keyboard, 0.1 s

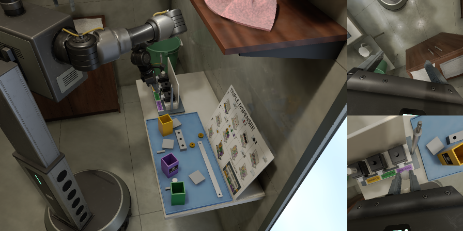R -77 951 1114, 34 94 4, 11 0 -99, 21. L -591 680 1482, 0 100 0, -88 0 47, 110. Camera 1941, 1 72 69, 100 -1 0

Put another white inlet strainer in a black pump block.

R> d8 r1 w21 q2 x10
